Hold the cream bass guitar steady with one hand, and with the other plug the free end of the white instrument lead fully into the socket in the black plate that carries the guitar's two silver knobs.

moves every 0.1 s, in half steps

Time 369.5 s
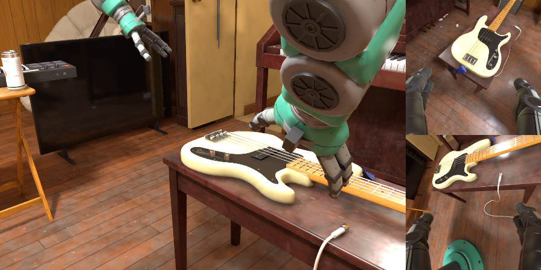C521 R530554372508571570573543448126t500425646i512574647m488574647e493453302 L463545546565572476470495405126t500575645i512426647m488426647e385452529

hold
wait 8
R503502503 L503502500t500499500i500501500m500501500
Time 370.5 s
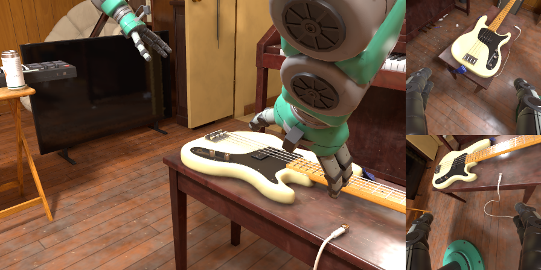C521 R530554372508571570573543448126t500425646i512574647m488574647e493453302 L463545546565572476470495405126t500575645i512426647m488426647e385452529

R514514514496502498500t500506500i500494500m500494500 L517514502496494501500t500494500i500506500m500506500
R528530531492502496500t500512500i500489500m500489500 L535528502490488503500t500488500i500512500m500512500
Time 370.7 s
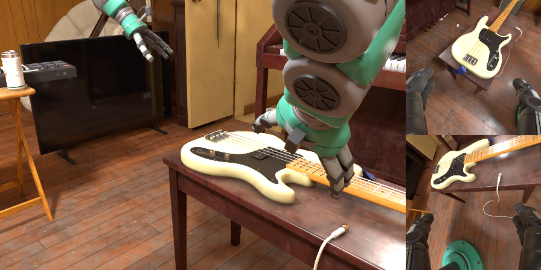C521 R532555373509572569573543447126t500426646i512573647m488573647e494454304 L464546547565572476472494404126t500573646i512428647m488428647e386453529

R546546550488504495500i500489500m500489500 L555546504485482507500t500488500i500512500m500512500
R559558563485506491500t500510499i500489499m500489499 L568560507482476510500t500490500i500511500m500511500
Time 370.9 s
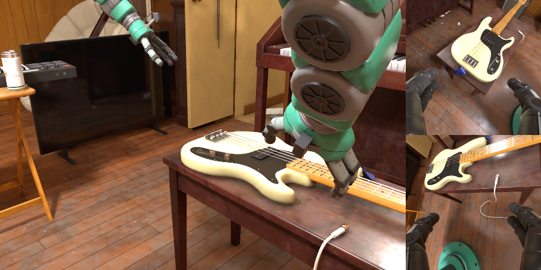C521 R538561380510575565573539444109t500436646i512563647m488563647e498457311 L471552547565572476479486403108t500563646i512438647m488438647e393457530

R564564569483506488500t500507500i500489500m500489500 L576568507482472510500t500493500i500511500m500511500
R563570567481508490500t500506500i500489500m500489500 L576570505482472507500t500495500i500511500m500511500
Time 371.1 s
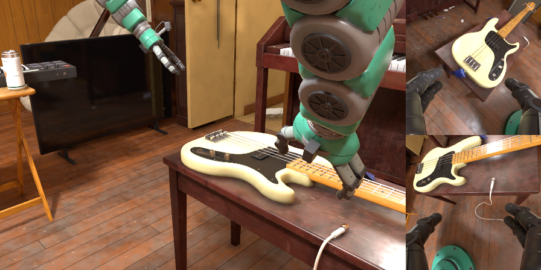C521 R544568387514578561574533441098t500441646i512556647m488556647e502461322 L479559547565573476489478403098t500559646i512444647m488444647e402463529

R563570564481508490500t500505500i500488500m500488500 L573568507484472506500t500495500i500511500m500511500
R562570566483508488500t500506500i500489499m500489499 L570572507487472506500t500494500i500511500m500511500
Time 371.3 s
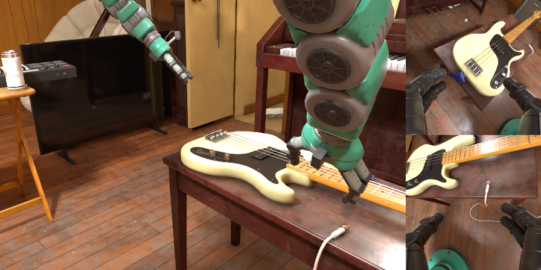C521 R550575393517581556573528438089t500444646i512549647m488549647e505466334 L487566548565572477498472404089t500556646i512450647m488450647e411470528

R559568563483508488500t500507499i500489494m500489494 L569570505488474505500t500493500i500511500m500511500
R554568559483508488500t500508500i500488489m500488489 L563570505488474505500t500492500i500511500m500511500
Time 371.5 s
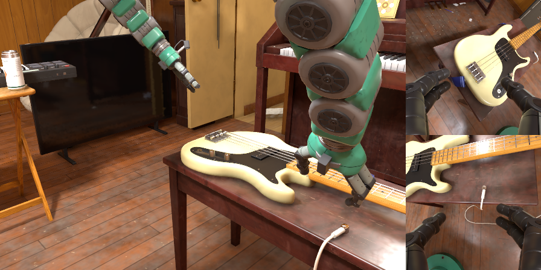C521 R556583399520584550573522435077t500448645i512542644m488542644e508471346 L494573549566573479507467406078t500552646i512457647m488457647e419477526

R550564552483508488500t500509499i500487485m500487485 L555564504488476502500t500491500i500511500m500511500
R545560546485506489500t500509496i500489489m500489489 L548560505491478502500t500491500i500505500m500505500
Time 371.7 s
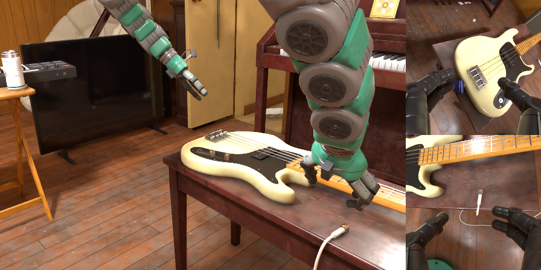C521 R560588403523586546572517433067t500451645i512535637m488535637e509477357 L498578548566573480512464408070t500549646i512461647m488461647e425484525

R540556539487506490500t500509493i500489494m500489494 L543554506491480502500t500491500i500505500m500505500
R534552535490506490500t500509489i500490498m500490498 L537554501491482502500t500492500
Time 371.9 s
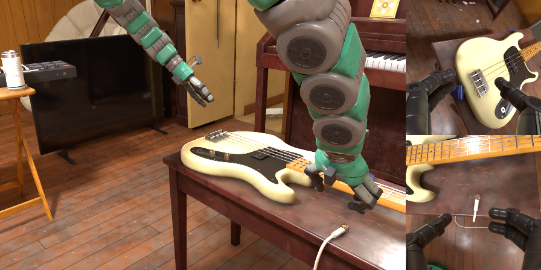C521 R565596408526587541571511431051t500459641i512528631m488528631e510483365 L504585549567573482520460411060t500542646i512465647m488465647e429490523

R527548530491504492500t500512487i500494499m500494499 L531546503494484499500t500499500i500501500m500501500
R524540527492504494500t500511490i500495499m500495499 L525540502496486498500t500493499i500507499m500507499
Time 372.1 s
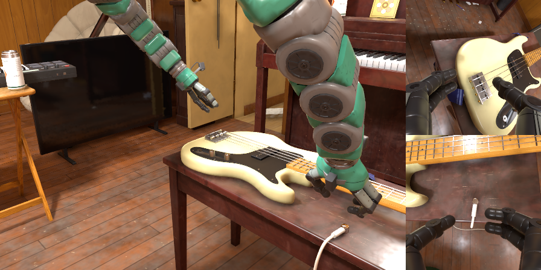C521 R568600411528588538571508430040t500466633i512524631m488524631e511488371 L507590549567572484524458413057t500540646i512466647m488466647e432496522

R519538523493504495500t500509495 L521534503496488498500t500498500i500501500m500501500
R515532519493504495500t500506499i500498500m500498500 L518530503494488499500t500495500
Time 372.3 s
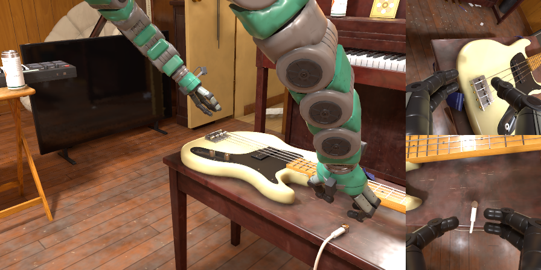C521 R569604412529589536570506429034t500471629i512522630m488522630e511493375 L508592549568572485527456414051t500537646i512469646m488469646e434500521

R513526515495502494500t500505500 L514528501496490501500t500498500
R512524511496502495500t500505500 L510526500497492500500
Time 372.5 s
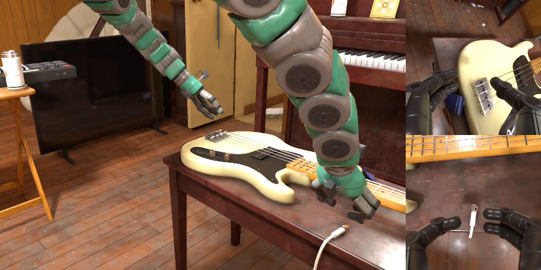C521 R571607414531589534570503429030t500474630i512521630m488521630e511495378 L510596550568572486531455416051t500536646i512467647m488467647e435503521

R509524508497502497500 L507520499497494500500
R506520508497502497500 L507518499497496500500
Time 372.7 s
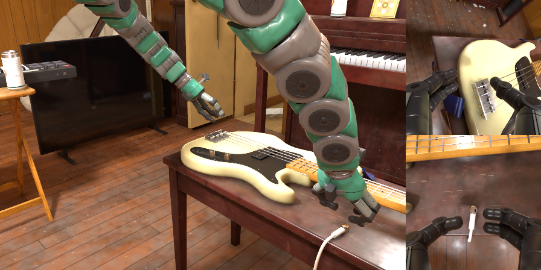C521 R572609415532589533569502428027t500477630i512521630m488521630e511498380 L511598550569572487532454417051t500535646i512467647m488467647e436505521

R505516506 L507514499497496500500
R505512506499500498500 L507512499499496498500
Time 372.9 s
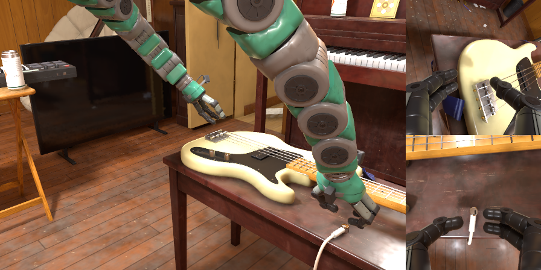C521 R572611416532589532569501428027t500477629i512521630m488521630e511500381 L512600549569571487533453418051t500535646i512467647m488467647e436507520

R505510503 L506510501499496498500
R504510502499500498500 L503508500
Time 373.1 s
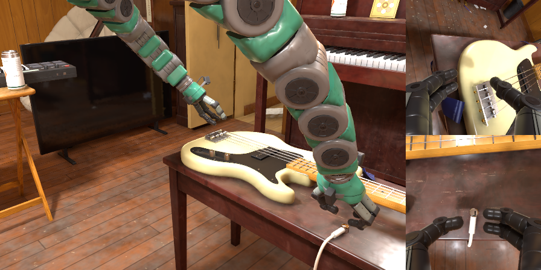C521 R573612416532589532569501428027t500477629i512521630m488521630e511502381 L512600550569571487534452419051t500535646i512467647m488467647e437508520

R503508500 L503508500498498501500
R501508502 L503506500
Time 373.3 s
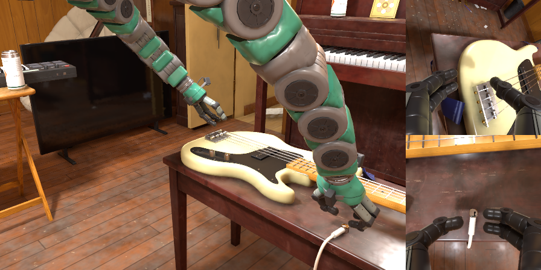C521 R573613416533589532569500428027t500477629i512521630m488521630e510503382 L513601549569571487535452419051t500535646i512467647m488467647e437509520

R501506502 L500506500
L500504500499498498500
